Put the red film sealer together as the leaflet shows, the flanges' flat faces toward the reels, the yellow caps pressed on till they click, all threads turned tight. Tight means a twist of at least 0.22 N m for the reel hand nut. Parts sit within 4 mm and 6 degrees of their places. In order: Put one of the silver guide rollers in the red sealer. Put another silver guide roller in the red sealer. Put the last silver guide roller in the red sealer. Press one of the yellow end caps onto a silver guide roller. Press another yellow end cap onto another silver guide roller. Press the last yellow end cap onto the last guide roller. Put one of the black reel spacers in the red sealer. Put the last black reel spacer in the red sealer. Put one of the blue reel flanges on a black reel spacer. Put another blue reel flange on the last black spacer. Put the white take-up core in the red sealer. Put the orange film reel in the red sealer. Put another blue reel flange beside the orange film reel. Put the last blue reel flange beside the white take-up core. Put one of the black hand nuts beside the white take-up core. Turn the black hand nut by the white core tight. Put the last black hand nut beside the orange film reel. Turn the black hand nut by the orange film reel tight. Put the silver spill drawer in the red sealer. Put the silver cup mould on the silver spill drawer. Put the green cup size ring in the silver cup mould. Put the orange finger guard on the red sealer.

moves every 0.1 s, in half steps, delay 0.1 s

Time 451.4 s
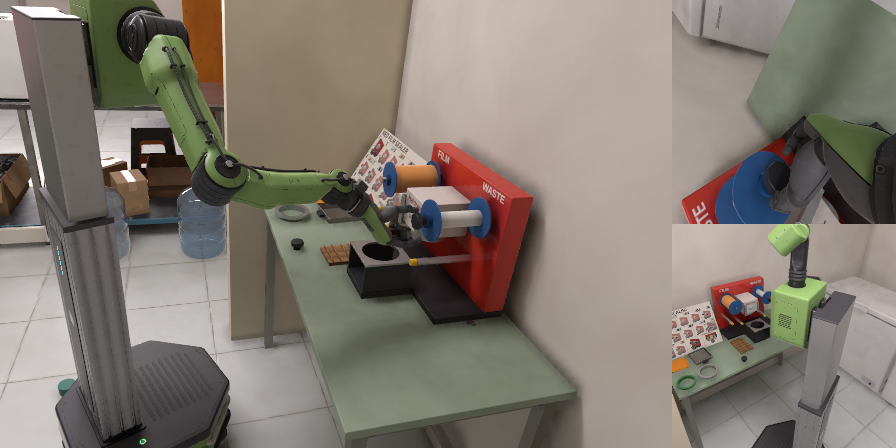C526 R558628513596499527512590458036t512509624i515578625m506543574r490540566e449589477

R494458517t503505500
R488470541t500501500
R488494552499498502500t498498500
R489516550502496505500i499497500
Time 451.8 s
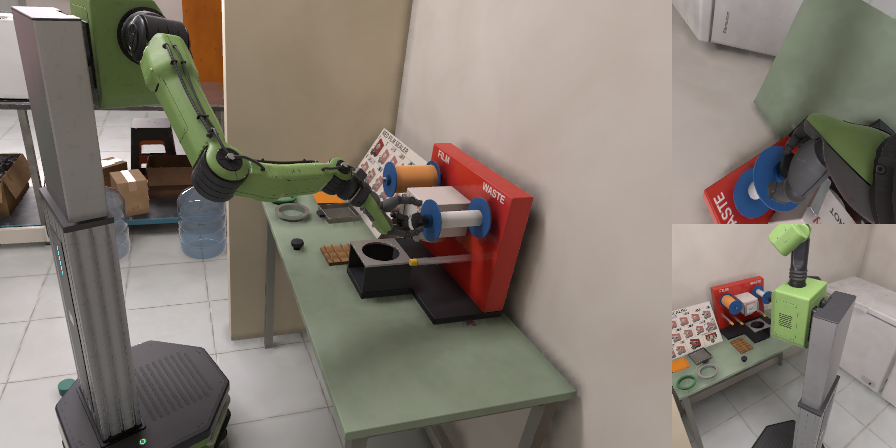C526 R557622516597499525512590458032t516517624i516585625m506543574r490540566e449590478

R492532538504496506500i498490500
R497540516502496505500i499489500
R503542484
R509530460500500500500i501500500
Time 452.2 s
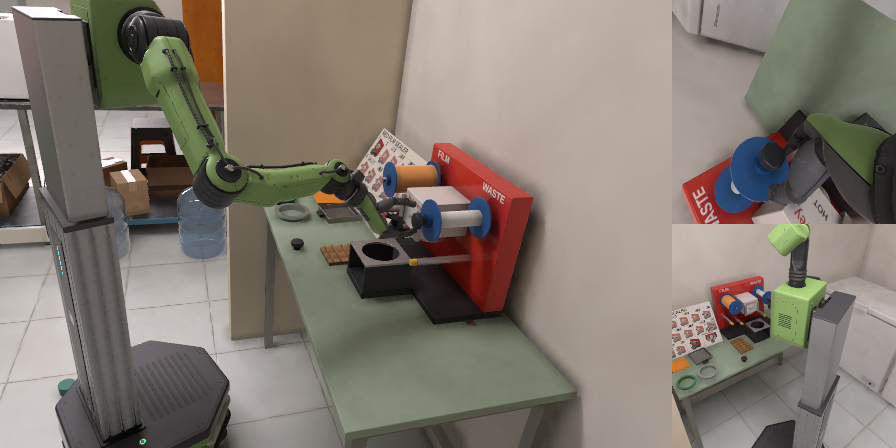C526 R556629522596502528510591459030t515515624i514577625m506543574r490540566e448595482

R513506451499502497500
R512490455500502496500i500502500
R507494470t508508501
R503504484t508511500i500501500
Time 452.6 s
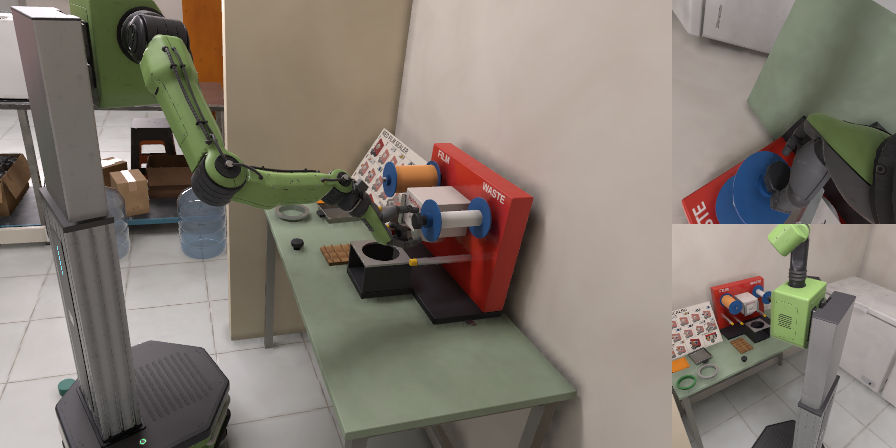C526 R558629514596499528513590459039t511507624i515578625m506543574r490540566e448591478

R501506492499502502500t505513500
Rt503514499
R499504502t501514499
Rt498514499
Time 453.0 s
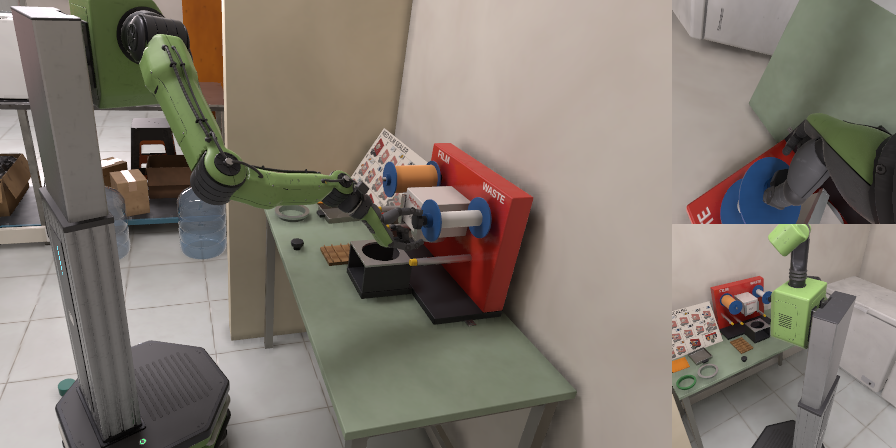C526 R558629512596499527512590459035t520510624i515578625m506543574r490540566e448591478

R500504500t496514499
R502490496t495514499
R502470495499502497500t494514499
R499460506499502497500t494512498
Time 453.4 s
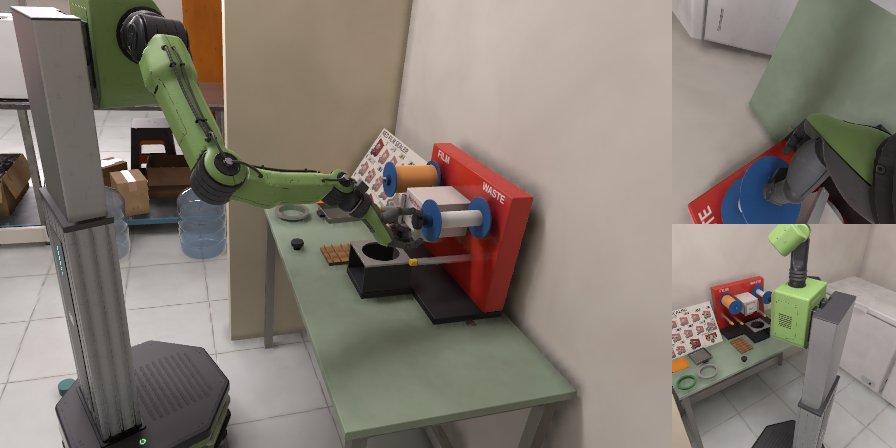C526 R558627512596499526512590459028t518518624i515578625m506543574r490540566e449589476

R491460529499500497500t497503499
R487478543500500500500t500493501
R486502551500498504500t501490501
R489524548502496505500t501492501i499494500
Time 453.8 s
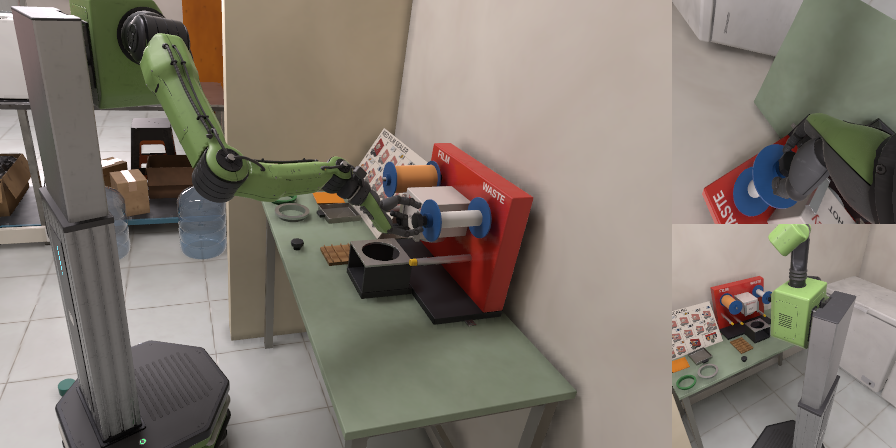C526 R557622517597499525512590458028t514521624i517586626m506543574r490540566e449591478

R492538532502496505500i498489500
R499540502503498503500i499490499
R506540472i500497500
R512522455500500500500i500501500
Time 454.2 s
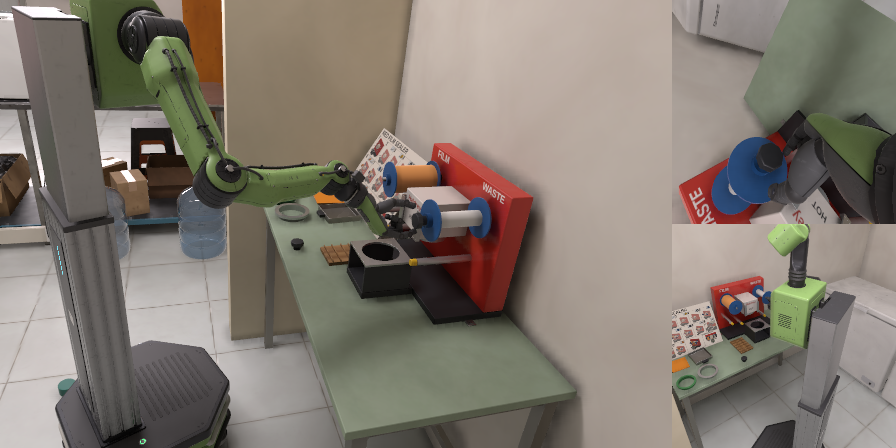C526 R556629521596502527510591459029t515515624i515576625m506543574r490540566e448595482

R512498448497502497500
R510474458498504495500i500502500
R505462474498504495500t508510500
R498460499t506509500
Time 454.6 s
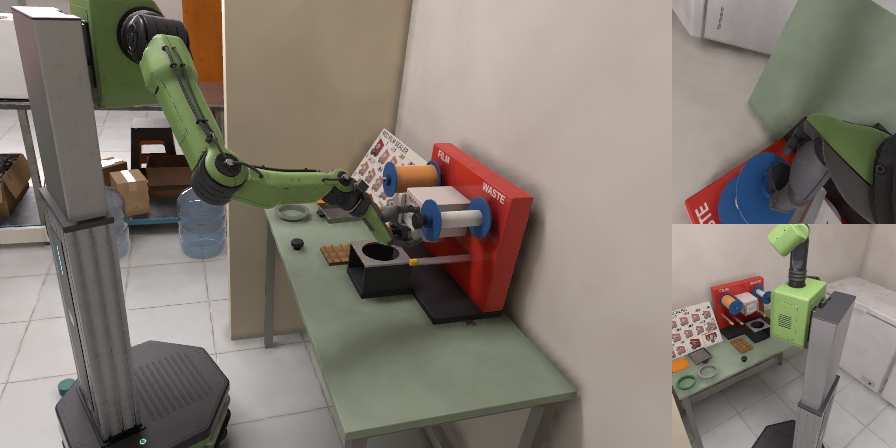C526 R558627513596499526512590458034t514512624i515578625m506543574r490540566e449589476

R492462527t501502500
R488478547t499499500
R487502553501498503500
R490524546504496506500i499494500
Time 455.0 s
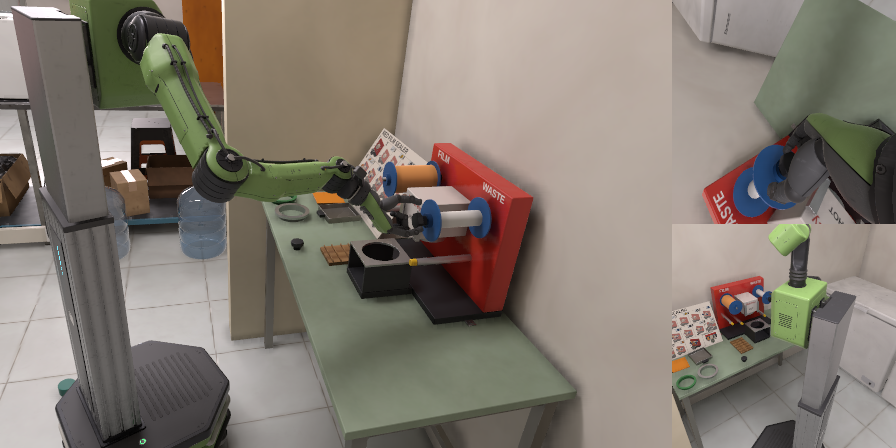C526 R557622517597499525512590457034t516516624i516587625m506543574r490540566e449591479

R493538530504496506500i499488500
R498542504i500490500
R506540472i500498500
R512520455501500498500i500501500
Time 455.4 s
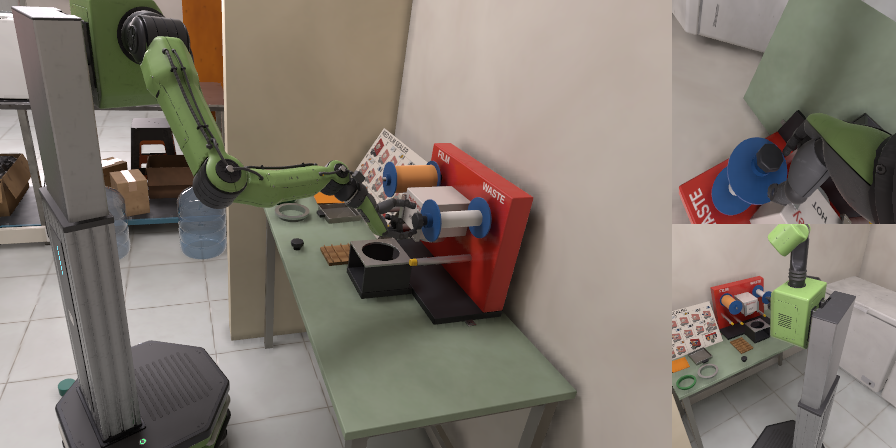C526 R556630521596502527510591459029t515515624i515576625m506543574r490540566e448595482

R512496448500502496500i500502500
R510476458498504495500i500502500
R503462473497504497500t508510501
R498458499499502497500t505509500
